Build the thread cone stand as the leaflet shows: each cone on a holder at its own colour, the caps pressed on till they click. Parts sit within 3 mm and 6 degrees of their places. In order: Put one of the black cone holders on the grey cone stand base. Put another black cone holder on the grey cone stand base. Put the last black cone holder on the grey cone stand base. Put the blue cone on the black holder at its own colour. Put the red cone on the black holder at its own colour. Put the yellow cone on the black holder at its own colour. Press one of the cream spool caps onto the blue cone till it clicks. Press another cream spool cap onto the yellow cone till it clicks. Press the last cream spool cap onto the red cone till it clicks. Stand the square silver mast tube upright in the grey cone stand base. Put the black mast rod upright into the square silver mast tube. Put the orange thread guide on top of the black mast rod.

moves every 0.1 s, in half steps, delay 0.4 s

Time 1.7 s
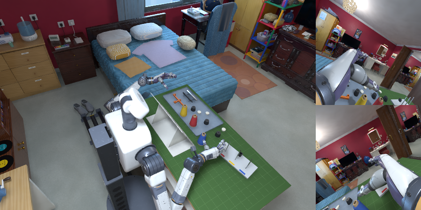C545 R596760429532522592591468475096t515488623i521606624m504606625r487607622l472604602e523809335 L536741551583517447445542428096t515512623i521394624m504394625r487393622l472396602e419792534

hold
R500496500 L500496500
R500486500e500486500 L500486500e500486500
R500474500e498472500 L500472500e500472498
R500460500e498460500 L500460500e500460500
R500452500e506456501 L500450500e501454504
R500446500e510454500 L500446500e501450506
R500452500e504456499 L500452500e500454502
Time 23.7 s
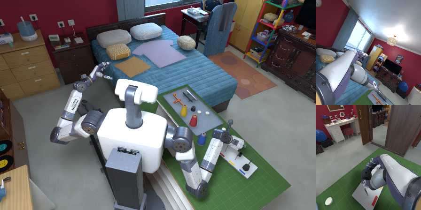C545 R643775438538576553581500441032t515521624i523567625m506568626r490542556l478541551e564778366 L429704530595517527518542411096t515512623i521394624m504394625r487393622l472396602e364755433

hold
hold
hold
hold
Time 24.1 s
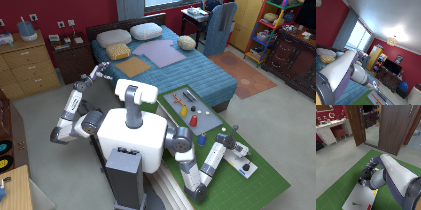C545 R647777428542576549576500435032t515521624i523567625m506568626r490542556l478541551e561777362 L429704530595517527518542411096t515512623i521394624m504394625r487393622l472396602e364755433

R501504504494500501500t500519496i499491498r500501500
R501508506490500502500
R501512506
R500518502
R500528500
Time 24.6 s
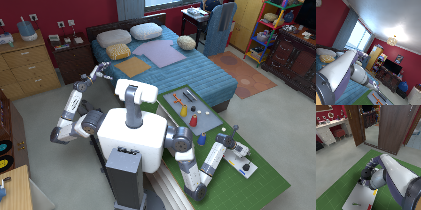C545 R647777428543576549575500434032t515521624i523567625m506568626r490542556l478541551e561777362 L429704530595517526518542411096t515512623i521394624m504394625r487393622l472396602e364755433

R500540498
R500558500e480502489
R500576500
R500584500
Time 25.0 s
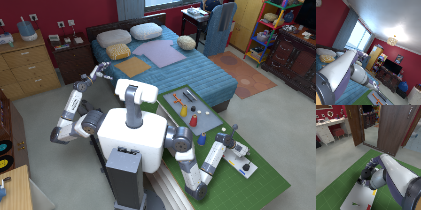C545 R647780429542579545575498434032t515520624i524566625m506568626r490542556l478541551e562777363 L429704530595517526518542411096t515512623i521394624m504394625r487393622l472396602e364755433

R498588500
R500576500e482504499
R500564500
R500544500
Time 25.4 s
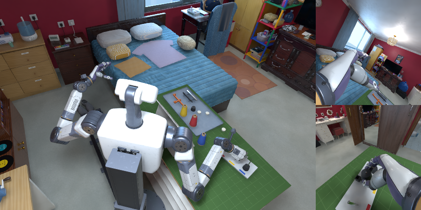C545 R648791429542579545575498434032t515520624i524566625m506568626r490542556l478541551e558778362 L429704530595517527518542411096t515512623i521394624m504394625r487393622l472396602e364755433

R498528498
R498512500
R500504500
R500504500498500502500
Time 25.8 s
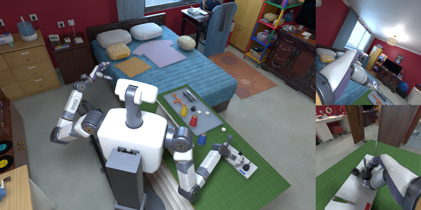C545 R648807429542579545575498434032t514520624i524566625m506568626r490542556l478541551e553779362 L429704530595517526518542411096t515512623i521394624m504394625r487393622l472396602e364755433

hold
hold
R500502500t500510498i499496499m500494498
Rt501500500i500500501m500499500
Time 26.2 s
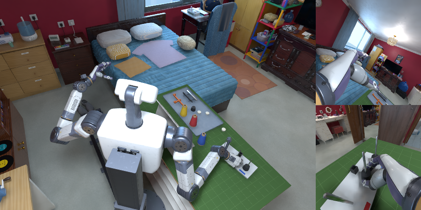C545 R647811429542578545575498434032t515521624i524567625m506568626r490542556l478541551e552780362 L429704530595517527518542411096t515512623i521394624m504394625r487393622l472396602e364755433

R500500500t500498500i500502500m500502500
R500498500t500496500i500504500m500504500
R500496500t499491499i500513499m500512499r500499502l500499502
R500488500t499487499i500516499m500516499r500499504l500499504
R500458500500498500500t500493500i500512500m500511500l500499503
R500426500500494500500r500499506l501499505e522490484
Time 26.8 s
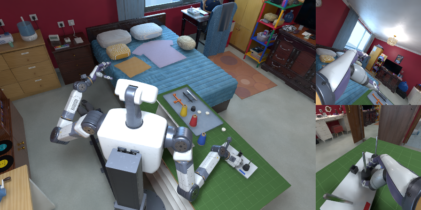C545 R647811428541579545575498434036t516518625i524568626m506570626r490542556l478541551e552780362 L429704530595517527518542411096t515512623i521394624m504394625r487393622l472396602e364755433

R500400502500486500500r500499505e536482474
R499392506500478500500t500501500r500499505l501499504e545474468
R495392519502470500500r500500502l500500502e553470469
R488398535502464500500r500500501e558470474
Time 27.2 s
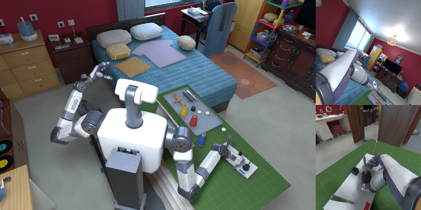C545 R647805429541579545576498435062t515508624i524584625m506585625r490541560l478540555e552780362 L429704530595517527518542411096t515512623i521394624m504394625r487393622l472396602e364755433

R475416557500460502500r500500501e558474492
R467438579500460502500e554480509
R459470594500460502500e546486521
R456494599502460500500e539492524
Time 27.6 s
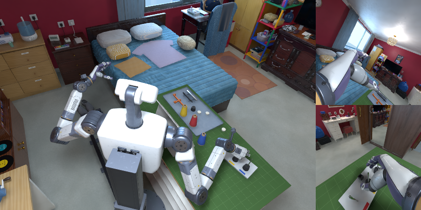C545 R646783431533579552586498449061t515509624i524584626m506585626r490540565l479539559e561775356 L429704530595517526518542411096t515512623i521394624m504394625r487393622l472396602e364755433

R456512601502460500500e531496527
R458524598502462502500e527498530
R458530600502460502500
R458530598502460502500
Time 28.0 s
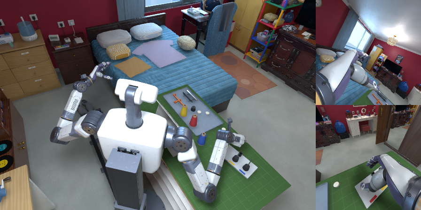C545 R638772448516579559597499475061t515509624i524584626m506585626r490540566l478539559e572770357 L429704530595517527518542411096t515512623i521394624m504394625r487393622l472396602e364755433

R458530598502460500500
R456530601502460500500
R456530601500462502500
R458530600502462502500e534488559
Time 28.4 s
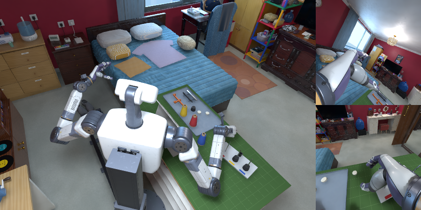C545 R629777469498578562600500503061t515509624i524584626m506585626r490540566l478539559e579770363 L429704530595517527518542411096t515512623i521394624m504394625r487393622l472396602e364755433

R459530602502460500500
R457532603502460500500
R457530603502460502500
R457530603502460502500
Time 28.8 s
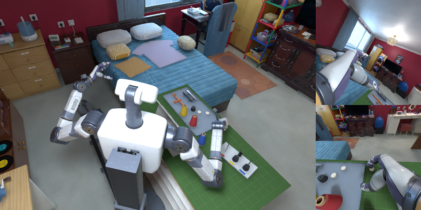C545 R619783490480578559595501531061t515509624i524584626m506585626r490540566l478539559e585769374 L429704530595517527518542411096t515512623i521394624m504394625r487393622l472396602e364755433

R459530602502462502500
R457530603502462500500
R455532603502462500500
R457532603502464500500
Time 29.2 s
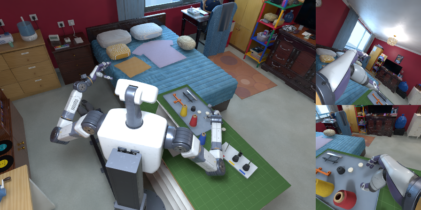C545 R609789511463577552582501557061t515509624i524584626m506585626r490540566l478539559e591766389 L429704530595517527518542411096t515512623i521394624m504394625r487393622l472396602e364755433

R456534601500470500500
R457534595500478500500
R464532573500488500500
R474530551
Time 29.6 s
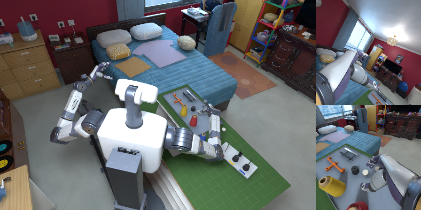C545 R600796532450577540563500578061t515509624i524584626m506585626r490540566l478539559e592762409 L429704530595517527518542411096t515512623i521394624m504394625r487393622l472396602e364755433

R486520527
hold
hold
hold
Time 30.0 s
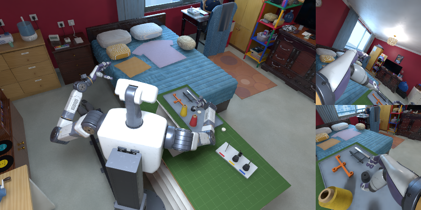C545 R592802549445577533551501586061t515509624i524584626m506585626r490540566l478539559e585757432 L429704531595517527518542411096t515512623i521394624m504394625r487393622l472396602e364755433

hold
R500516500t500505500i500496500m500495500
R500532500
R500540502t500505500i500495500m500495500
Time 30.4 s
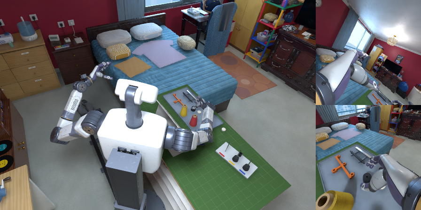C545 R591804551445577533552500586061t515509624i524584626m506585626r490540566l478539559e582756436 L429704530595517527518542411096t515512623i521394624m504394625r487393622l472396602e364755433

R500536502502500500500t500504500i500495500m500495500
R500526500t500504500i500495500m500494500
R500516500t500504500i500495500m500494500
Rt500504500i500495500m500494500
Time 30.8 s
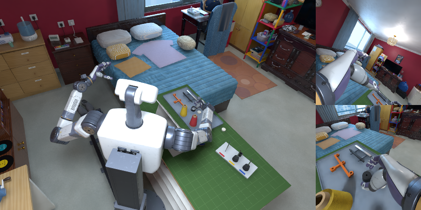C545 R591808551445577533552500586053t515513624i524581626m506580626r490540566l478539559e581756437 L429704530595517527518542411096t515512623i521394624m504394625r487393622l472396602e364755433

Rt500504500i500494500m500494500
Rt500504500i500494500m500494500
Rt500504500i500494500m500494500
Rt500499500i500494500m500500499
